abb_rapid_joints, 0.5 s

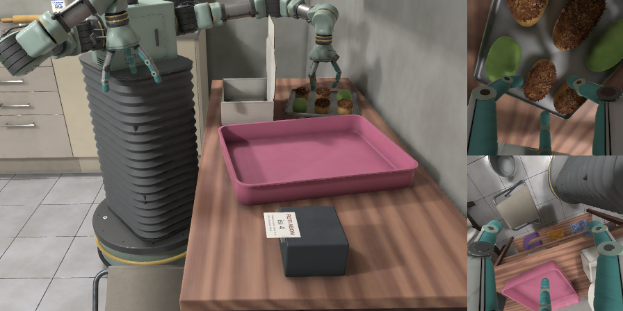R joints 93 46 -59 118 -128 145 109, 402 -204 1006, 2 11 -99, -1 99 11, 142, tips 0 -82 147, 71 41 147, -71 41 147. L joints 107 63 -111 77 -112 102 -101, 511 497 861, 2 -1 -100, 14 -99 2, 81, tips 0 48 146, 42 -24 147, -42 -24 147. Torso joints 247. Base. Camera 1463 -703 1347, -69 56 -46, 64 77 -2
T_ROB_R: MoveAbsJ [93.3,45.8,-58.9,118.0,-128.5,144.8,109.4], vmax, fine, tool0;
T_ROB_R: g_MoveTo 142.1;
T_ROB_R: Set_thumb [0.0,-81.9,146.7];
T_ROB_R: Set_index [70.7,40.8,146.7];
T_ROB_R: Set_middle [-70.7,40.8,146.7];
T_ROB_L: MoveAbsJ [106.7,63.1,-111.2,77.1,-112.4,101.6,-101.1], vmax, fine, tool0;
T_ROB_L: g_MoveTo 80.8;
T_ROB_L: Set_thumb [0.0,48.1,146.4];
T_ROB_L: Set_index [42.0,-24.4,146.8];
T_ROB_L: Set_middle [-41.9,-24.4,146.8];
Set_torso [247.1];
Set_base [0.0,0.0,0.0];

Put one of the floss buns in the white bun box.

T_ROB_R: Set_thumb [0.0,-81.8,146.7];
T_ROB_R: Set_middle [-70.7,40.8,146.8];
T_ROB_L: MoveAbsJ [101.4,62.6,-110.3,76.1,-111.8,97.1,-96.0], vmax, fine, tool0;
T_ROB_L: g_MoveTo 81.1;
T_ROB_L: Set_thumb [0.0,48.2,146.3];
T_ROB_L: Set_index [42.2,-24.6,146.8];
T_ROB_L: Set_middle [-42.2,-24.6,146.8];
